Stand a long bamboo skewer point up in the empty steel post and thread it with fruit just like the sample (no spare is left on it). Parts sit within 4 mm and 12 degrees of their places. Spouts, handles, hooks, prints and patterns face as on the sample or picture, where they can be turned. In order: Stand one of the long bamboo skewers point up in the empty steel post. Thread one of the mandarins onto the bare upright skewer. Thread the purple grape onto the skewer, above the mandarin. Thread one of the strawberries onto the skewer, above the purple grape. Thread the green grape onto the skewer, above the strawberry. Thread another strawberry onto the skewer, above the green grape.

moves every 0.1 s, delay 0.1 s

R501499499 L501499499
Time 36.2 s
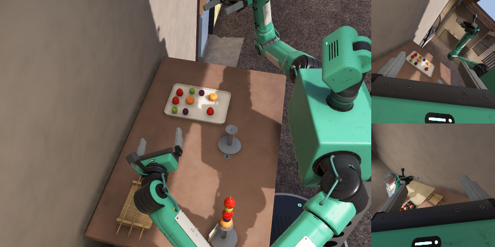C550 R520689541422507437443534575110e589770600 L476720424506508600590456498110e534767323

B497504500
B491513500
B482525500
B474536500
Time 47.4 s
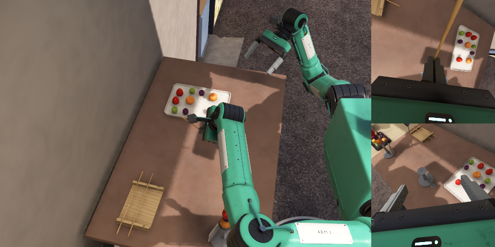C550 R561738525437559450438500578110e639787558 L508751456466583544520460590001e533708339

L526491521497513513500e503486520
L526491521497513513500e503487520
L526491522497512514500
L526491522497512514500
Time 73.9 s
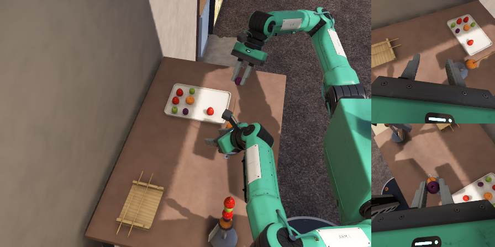C550 R540734495466581452418500558025e629723573 L516747445449565557574500567053e542693323

R496501472
R496502474
R498504483
R500506492
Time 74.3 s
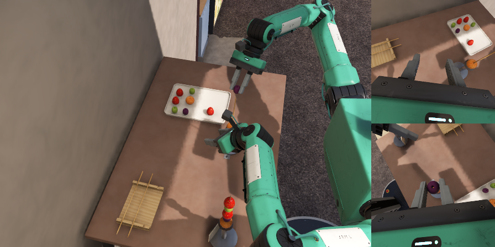C550 R538735485466581452418500558025e625711571 L516747445449565557574500567053e542693323

R501507498
R501507499
R501509499
R501512499
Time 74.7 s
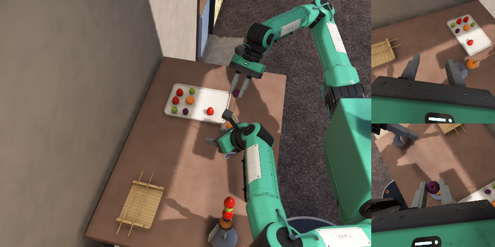C550 R538738484466581452418500558025e625711571 L516747445449565557574500567053e542693323

R501518499
R502526499
R501532500
R501534500
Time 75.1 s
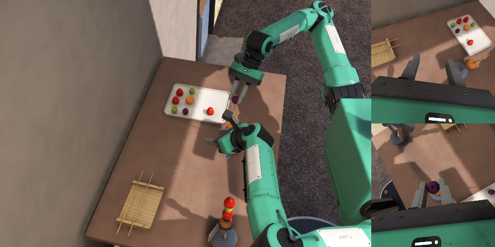C550 R538747484466581452418500558025e625715572 L516747445449564557574500567053e542693323

R501533499
R501534499
R501533500501500500497
R501532500501500500508
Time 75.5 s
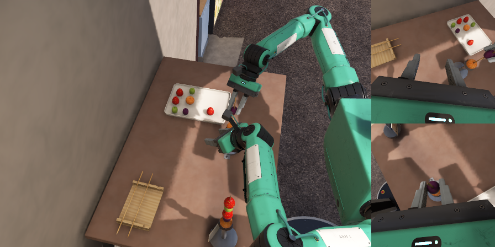C550 R538761484466581452418500558025e625720573 L516747445449565557574500567053e542693323

R501529499
R501526499
R501519500
R501512500
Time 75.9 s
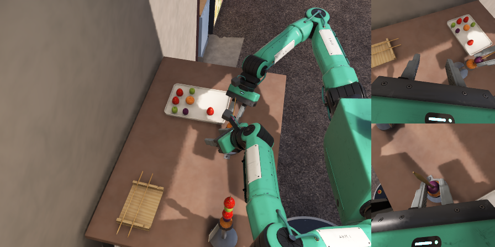C550 R538772484466581452418500557024e625723573 L516747445449565557574500567053e542693323

R501505500
hold
hold
hold
R501500500500500500520
